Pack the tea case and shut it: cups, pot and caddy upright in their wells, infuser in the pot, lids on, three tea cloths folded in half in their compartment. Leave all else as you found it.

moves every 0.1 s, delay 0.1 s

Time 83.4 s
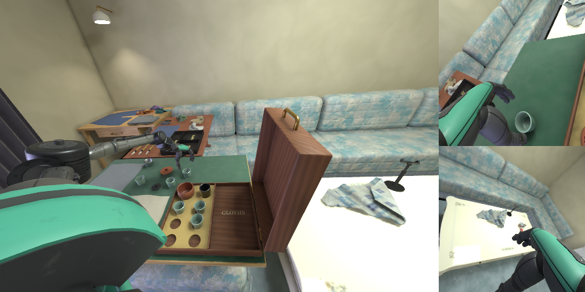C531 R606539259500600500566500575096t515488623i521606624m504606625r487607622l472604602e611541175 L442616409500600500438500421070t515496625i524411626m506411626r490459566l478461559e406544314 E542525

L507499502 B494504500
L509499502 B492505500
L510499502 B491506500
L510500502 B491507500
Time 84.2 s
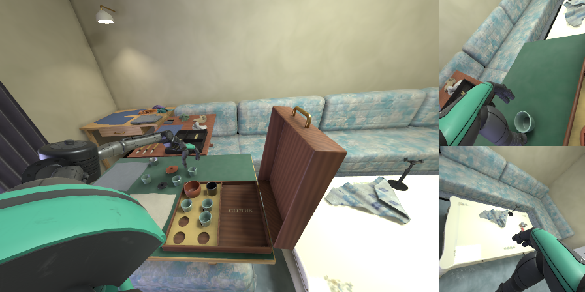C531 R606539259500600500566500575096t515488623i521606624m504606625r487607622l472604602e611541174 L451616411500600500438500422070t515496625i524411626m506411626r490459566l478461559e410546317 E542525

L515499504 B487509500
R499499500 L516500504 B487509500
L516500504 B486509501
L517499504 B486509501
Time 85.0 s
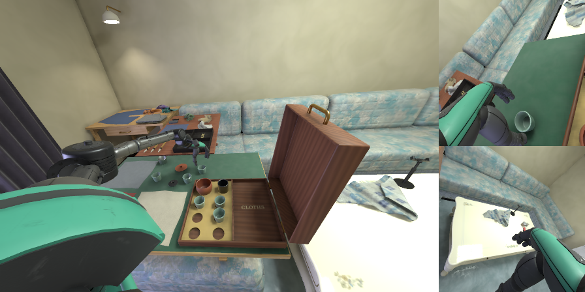C531 R606538259500600500566500575096t515488623i521606624m504606625r487607622l472604602e611541175 L464616415500600500438500422070t515496625i524411626m506411626r490459566l478461559e417549322 E542525

L517499503e510499506 B487509500
L516499503 B487509500
L515499504 B488509501
L513500503 B488508500
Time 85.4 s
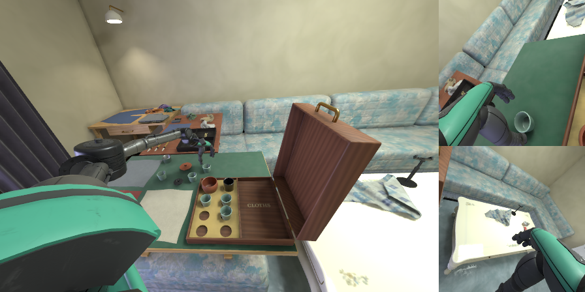C531 R605538259500600500566500575096t515488623i521606624m504606625r487607622l472604602e611541175 L471616416500600500438500422070t515496625i524411626m506411626r490459566l478461559e421549324 E542525

L513500503 B489507500
L512499503 B490507500
L512499502 B491507500
L510500502 B491506500
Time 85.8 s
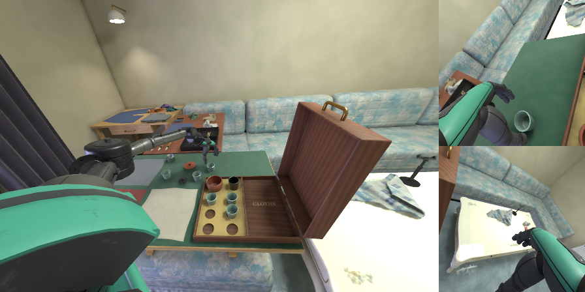C531 R605538259500600500566500575096t515488623i521606624m504606625r487607622l472604602e611541175 L477616418500600500438500422070t515496625i524411626m506411626r490459566l478461559e425550326 E542525

L508500502 B492505500
L507499502 B494504500
L506499501 B495504500
L506500501 B496503500
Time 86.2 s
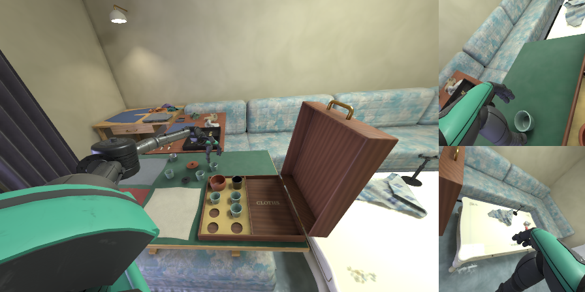C531 R606538259500600500566500575096t515488623i521606624m504606625r487607622l472604602e611541175 L480616419500600500438500421070t515496625i524411626m506411626r490459566l478461559e428551327 E542525

L504500501 B497502500
hold
hold
hold
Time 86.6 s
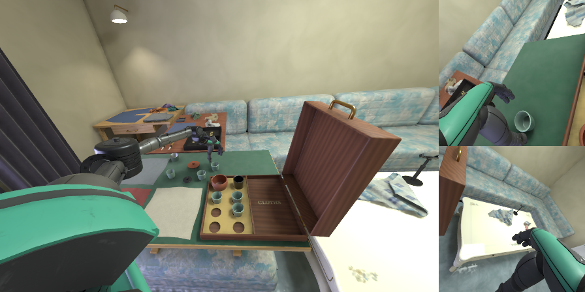C531 R605538259500600500566500575096t515488623i521606624m504606625r487607622l472604602e611541175 L482616419500600500438500422070t515496625i524411626m506411626r490459566l478461559e429551328 E542525

hold
L500500500
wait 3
E498505
E489524
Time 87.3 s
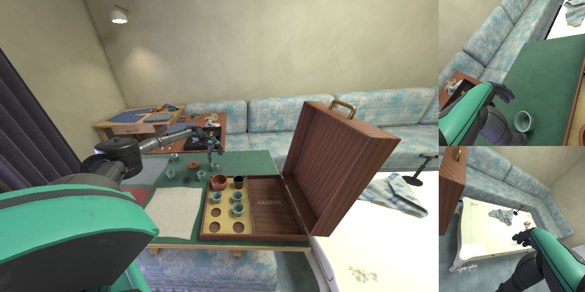C531 R605538259500600500566500575096t515488623i521606624m504606625r487607622l472604602e611541175 L482616419500600500438500421070t515496625i524411626m506411626r490459566l478461559e429551328 E542525

E478548
E472561
E476552
hold
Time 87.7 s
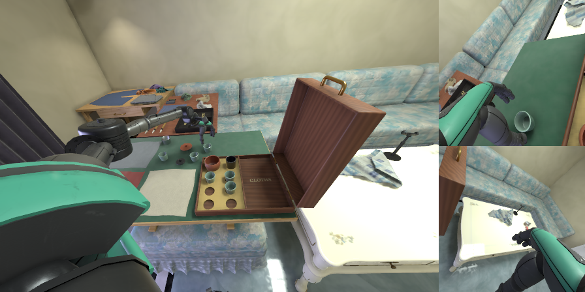C538 R604535265500600500562500579096t515488623i521606624m504606625r487607622l472604602e614538182 L472613419500600500442500418070t515496625i524411626m506411626r490459566l478461559e424548325 E539532

hold
hold
hold
hold
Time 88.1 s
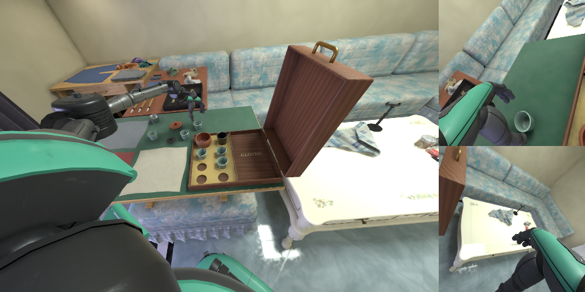C546 R601532273500600500556500583096t515488623i521606624m504606625r487607622l472604602e617535191 L459610418500600500448500415070t515496625i524411626m506411626r490459566l478461559e418545321 E535540

hold
L500501500
L499505501
L497511502
L496516502
L497519502
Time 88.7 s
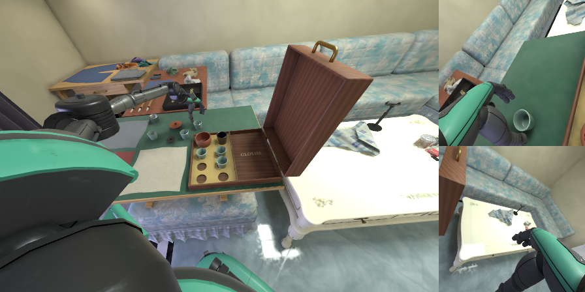C546 R601532273500600500556500583096t515488623i521606624m504606625r487607622l472604602e617535191 L458613418500600500448500415070t515496625i524411626m506411626r490459566l478461559e419546321 E535540

L498519501
L499517501
L500515500
L500513499
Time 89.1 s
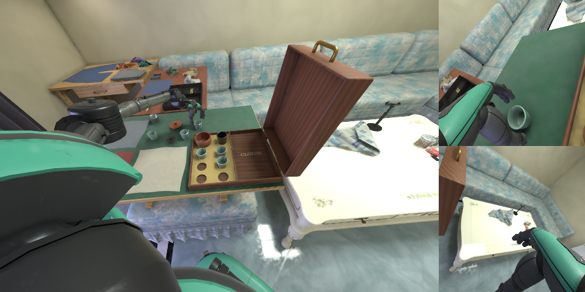C546 R601532273500600500556500583096t515488623i521606624m504606625r487607622l472604602e617535191 L458621419500600500448500415070t515496625i524411626m506411626r490459566l478461559e422549322 E535540

L500508499
hold
hold
Lt500498500i500502500m500503500
Lt500492500i500508500m500508500
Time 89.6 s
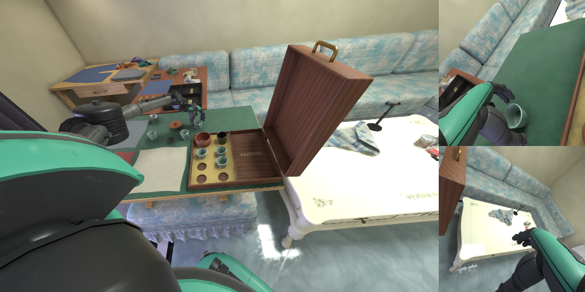C546 R601532273500600500556500583096t515488623i521606624m504606625r487607622l472604602e617535191 L458624419500600500448500415069t515496625i524411626m506411626r490459566l478461559e423551322 E535540

Lt500489500i500511500m500512500
Lt500489500i500511500m500512500
Lt500490500i500512500m500512500
Lt499490500i500506500m500506500
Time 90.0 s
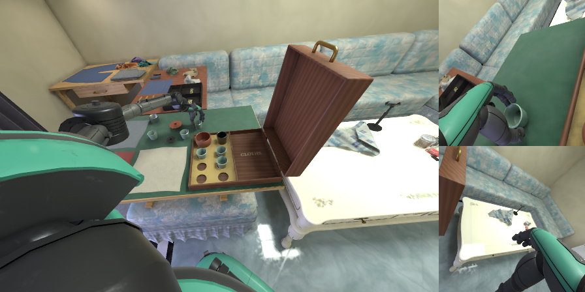C546 R601532273500600500556500583096t515488623i521606624m504606625r487607622l472604602e617535191 L458624419500600500448500415046t516485625i524423626m506424626r490459566l478461559e423551322 E535540

Lt499502500i500506500m500501499
Lt500497499i499501499m500504498r500500499
Lt501491498i499504499m500507497r500500497l501500498
Lt502486498m500507498
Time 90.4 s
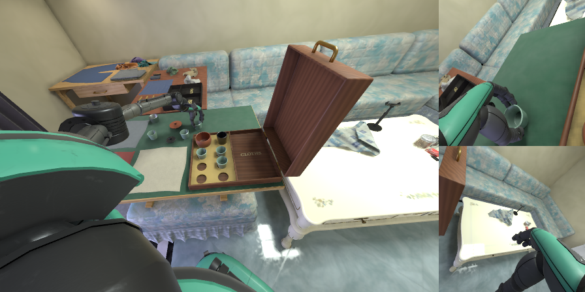C546 R601532273500600500556500583096t515488623i521606624m504606625r487607622l472604602e617535191 L458623419500600500448500415042t515485625i524428626m506426626r490459566l478461559e423551322 E535540

Lt501485497i500505499m500507498r500500497l501500497
L500499500t501486498r500500497
Lt500492499i500503500m500505499l500500498
Lm499506499r500500497l500500498
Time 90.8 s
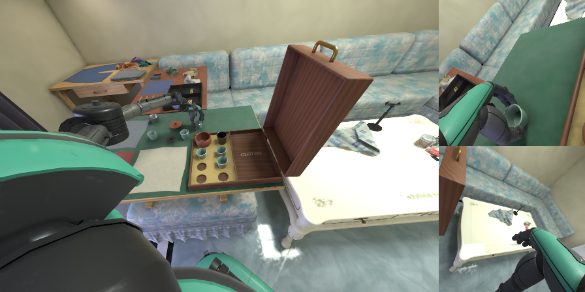C546 R601532273500600500556500583096t515488623i521606624m504606625r487607622l472604602e617535191 L458624419500600500448500415040t516482624i524429625m507427625r490459562l479461556e423551322 E535540

Ll500499498
Li499503499r500500497l500499498
hold
Lr500499497l500499498
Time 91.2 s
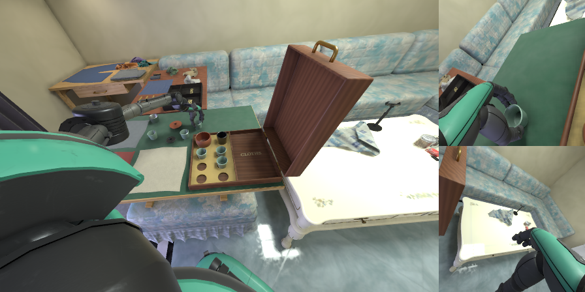C546 R601532273500600500556500583096t515488623i521606624m504606625r487607622l472604602e617535191 L458623419500600500448500415040t516483624i524429625m506427626r490459559l479460553e423551322 E535540

hold
L500499500
L500493500
L500486500t499492499r499499499l500499499
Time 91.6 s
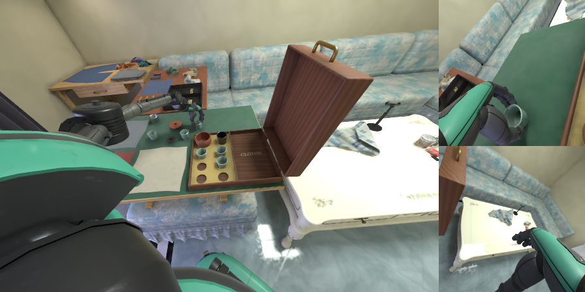C546 R601532273500600500556500583096t515488623i521606624m504606625r487607622l472604602e617535191 L458623419500600500448500415040t516483624i524428625m506427626r490459557l478459552e423551322 E535540

L500478500
L500471500
L501468497
L504468492500501500500
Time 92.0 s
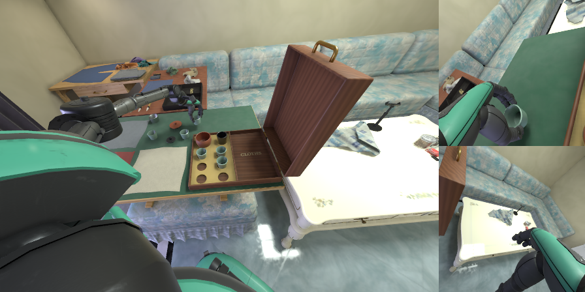C546 R601532273500600500556500583096t515488623i521606624m504606625r487607622l472604602e617535191 L458613419500600500448500415040t515483624i524429625m506427626r490458556l478458551e420548321 E535540

L508475479500504500500
L513483466500508500500
L516491458500510500500
L518497455499510500500t500489498i500504499m501507498r500499500
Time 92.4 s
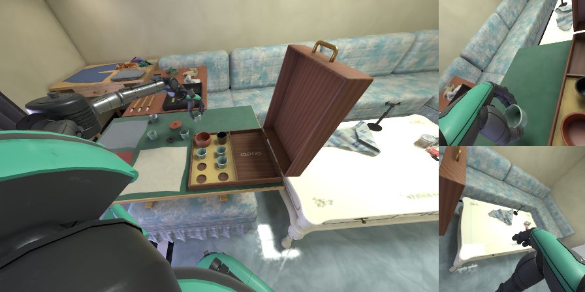C546 R601532273500600500556500583096t515488623i521606624m504606625r487607622l472604602e617535191 L462604408500600501442500419040t515483624i524429625m506427626r490458556l478458551e411542316 E535540

L518500454499510499500t500488498
L518500455499510499500t500487498m500508498
L518500455499510500500
L518500454499510500500
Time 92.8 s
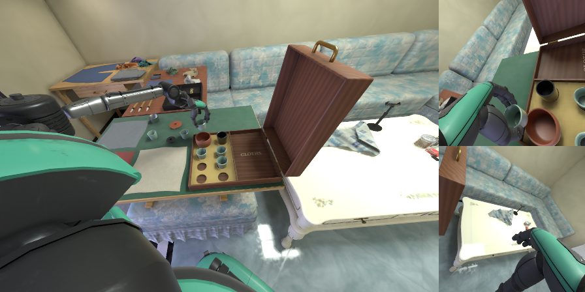C546 R601532273500600500556500583096t515488623i521606624m504606625r487607622l472604602e617535191 L470604389500600501431500428040t515482624i524429625m506427626r490457556l478458551e401539309 E535540

L518500455499509500500t501487498
L518500455499509499500
L518500455499510499500
L518500455499510500500
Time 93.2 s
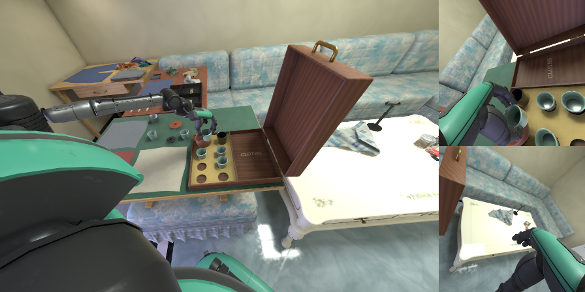C546 R601532273500600500556500583096t515488623i521606624m504606625r487607622l472604602e617535191 L478604370500600500421500438040t515482624i524429625m506427626r490457556l478458551e396536304 E535540

L518500455499510500500
L518499455500510500500
L517499455500509500500
L517500455499509500500
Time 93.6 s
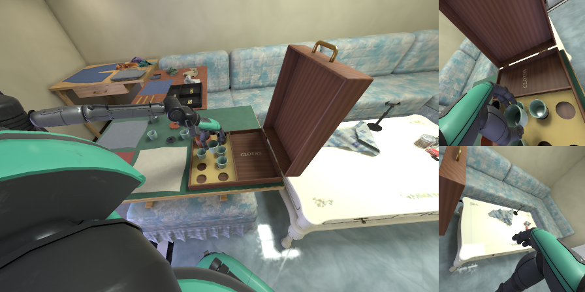C546 R601532273500600500556500583096t515488623i521606624m504606625r487607622l472604602e617535191 L485604353500600501414500449040t515482624i524429625m506427626r490457556l478458551e393534300 E535540

L517502457499510500500
L516504461499509500500t501490498m500507498
L511512473499506499500t500492499i499502500m500506499
L506519485
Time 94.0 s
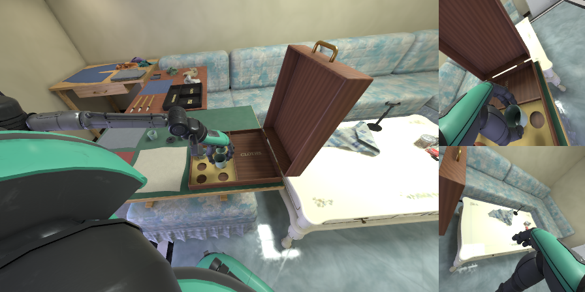C546 R601532273500600500556500583096t515488623i521606624m504606625r487607622l472604602e617535191 L493605333500600500407500462040t515482624i524429625m506427626r490457556l478458551e393534300 E535540

L502519494500501500500
L500516498
L500508500
hold
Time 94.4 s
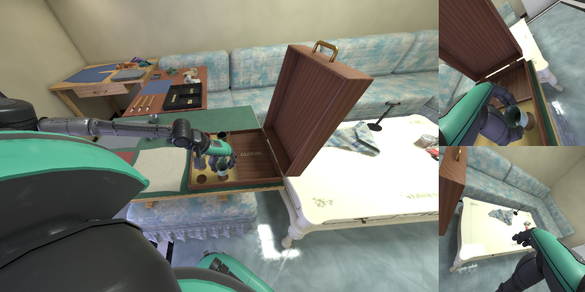C546 R601532273500600500556500583096t515488623i521606624m504606625r487607622l472604602e617535191 L493613331500600500407500464040t515483624i524428625m506427626r490457556l478458551e394536302 E535540

L500500500
hold
L500501500
L500505499
L501509499
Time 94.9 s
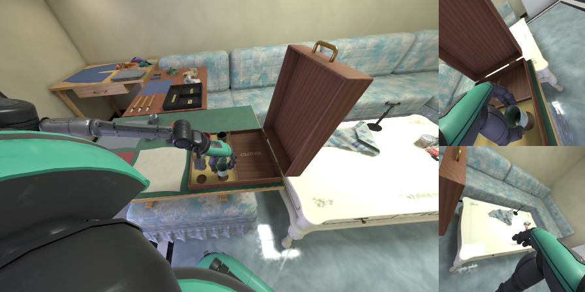C546 R601532273500600500556500583096t515488623i521606624m504606625r487607622l472604602e617535191 L494613331500600500407500464040t515483624i524428625m506427626r490457556l478458551e395536302 E535540

L501511499
L501512499
L500511500
L500509500
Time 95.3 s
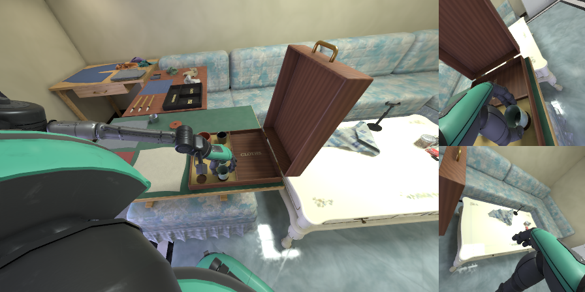C546 R601532273500600500556500583096t515488623i521606624m504606625r487607622l472604602e617535191 L494619330500600500407500464040t515483624i524428625m506427626r490457556l478458551e396538303 E535540

L500507500
L500507500
hold
hold
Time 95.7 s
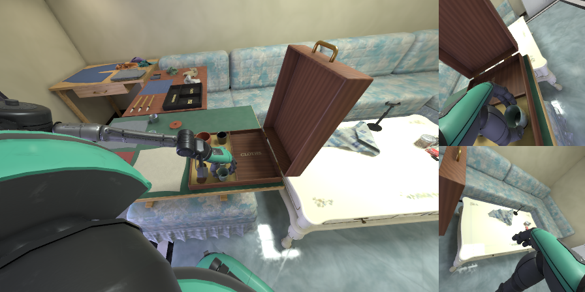C546 R601532273500600500556500583096t515488623i521606624m504606625r487607622l472604602e617535191 L494622331500600500407500464040t515483624i524428625m506427626r490457556l478458551e397539304 E535540

L500500500
hold
Lt500494499m500504498
Lt500498500i500501500m500501500
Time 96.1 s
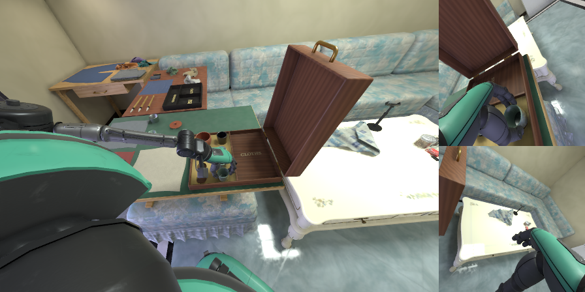C546 R601532273500600500556500583096t515488623i521606624m504606625r487607622l472604602e617535191 L494622331500600500407500464040t515483624i524428625m506427626r490457556l478458551e397539304 E535540

Lt500501500i500499500m500499500
Lt500501500i500498500m500499500
Lt500502500i500498500m500498500
Lt500502500i500497500m500497500
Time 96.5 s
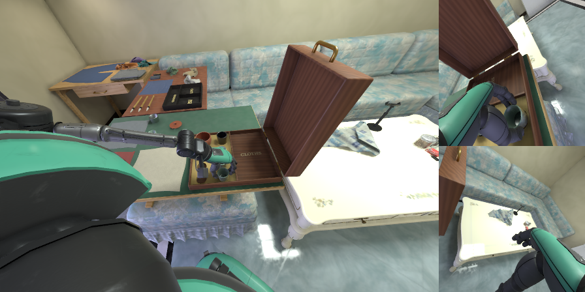C546 R601532273500600500556500583096t515488623i521606624m504606625r487607622l472604602e617535191 L494622331500600500407500464043t515484624i524427625m506425626r490457556l478458551e397539304 E535540

Lt500505500i500493500m500493500r500501501l500501501
Lt500507500i500490500m500491500r500500503l500500503
Lt500505500r500501504l500501504
Lt500502500r500503504l501502506
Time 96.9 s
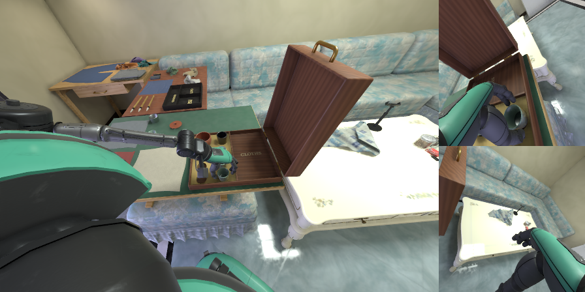C546 R601532273500600500556500583096t515488623i521606624m504606625r487607622l472604602e617535191 L494622331500600500407500464057t515490624i524419625m506417626r490458558l478458553e397539304 E535540

Lr500502506
Lm500500499l500501502
Ll500500502
Lr500500502
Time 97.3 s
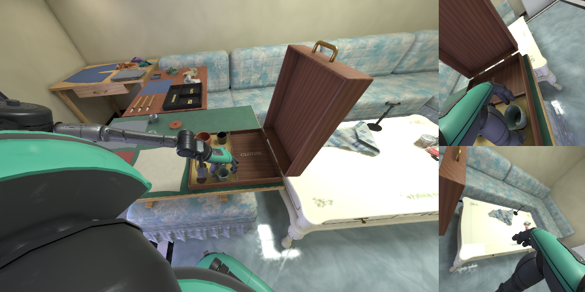C546 R601532273500600500556500583096t515488623i521606624m504606625r487607622l472604602e617535191 L494622331500600500407500464060t515491624i524416625m506416625r490460564l478460558e397539304 E535540

hold
hold
L500493500l501501501
L500486500
L499478500
